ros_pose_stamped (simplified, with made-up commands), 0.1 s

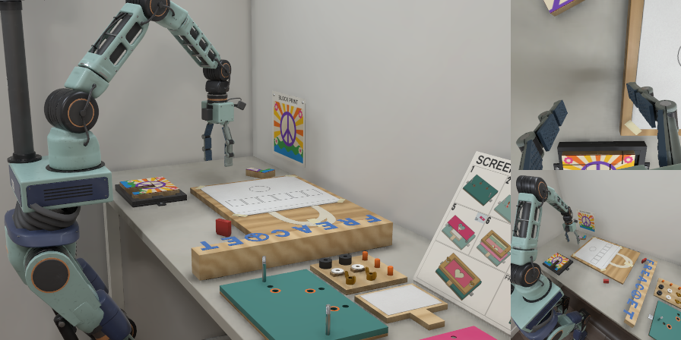R 511 211 87, -2 -1 -100, 25 -97 0, 98. Base. Camera -283 -1800 586, 40 88 -24, 91 -42 -1
pose: {position: {x: 0.5111, y: 0.2111, z: 0.0869}, orientation: {x: 0.992, y: 0.126, z: -0.009, w: 0.001}}
gripper: {position: 0.0975}
base: {forward: 0.0000, left: 0.0000, turn_left: 0.000}

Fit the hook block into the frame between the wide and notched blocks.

pose: {position: {x: 0.5728, y: 0.2277, z: 0.0859}, orientation: {x: 0.988, y: 0.156, z: -0.003, w: 0.000}}
